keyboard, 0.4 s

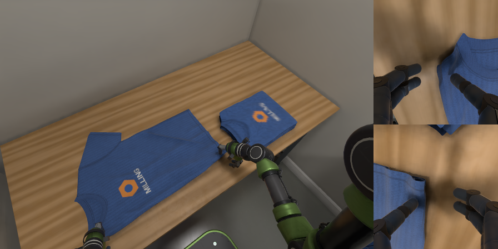R 214 910 440, -13 97 19, 75 22 -62, 54, tips 0 -36 146, 12 35 146, -12 35 147. L -288 910 92, -10 98 15, -30 -17 94, 44, tips 0 31 146, 12 -30 147, -12 -30 147. Base. Camera 1769, 2 82 57, 100 -3 0

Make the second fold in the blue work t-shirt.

R> d2 r18 k4 l3 z11 thumb 0 -5 0 index 0 5 0 middle 0 5 0 L> a1 r18 w1 k3 l2 x1
